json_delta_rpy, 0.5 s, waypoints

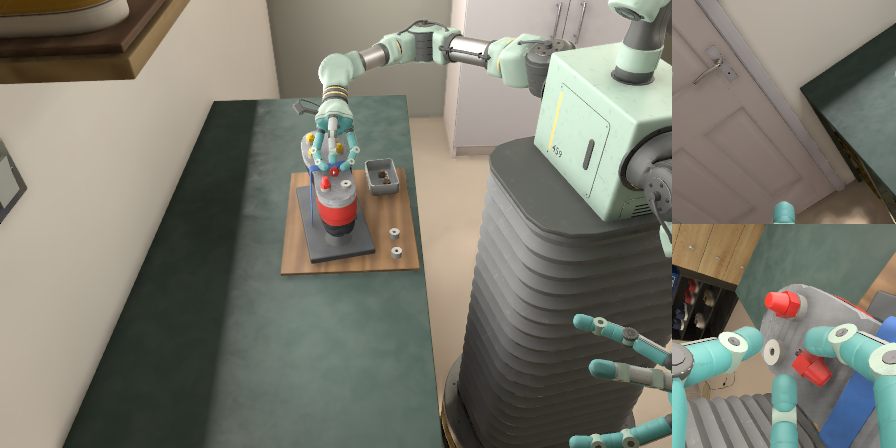R 523 -231 228, 22 84 -50, -13 -48 -87, 32, tips 0 -24 147, 20 12 147, -21 12 147. L 359 477 370, 89 -45 -7, -45 -89 -2, 142, tips 0 82 147, 71 -41 147, -71 -41 147. Base. Camera 679 778 927, -11 -75 -65, -98 20 -6

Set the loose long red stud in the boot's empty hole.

{"right": {"position": {"x": 0.9, "y": 0.3, "z": -5.3}, "rotation": {"roll": 0.0, "pitch": 0.0, "yaw": -0.1}, "grip": 0.19, "thumb": {"thumb_x": 0.0, "thumb_y": 4.0, "thumb_z": 0.0}, "index": {"index_x": -4.0, "index_y": -2.0, "index_z": 0.0}, "middle": {"middle_x": 3.0, "middle_y": -2.0, "middle_z": 0.0}}, "left": {"position": {"x": -0.3, "y": -0.2, "z": 0.2}}, "base": {"forward": 0.1, "left": 0.0, "turn_left": 0.0}}
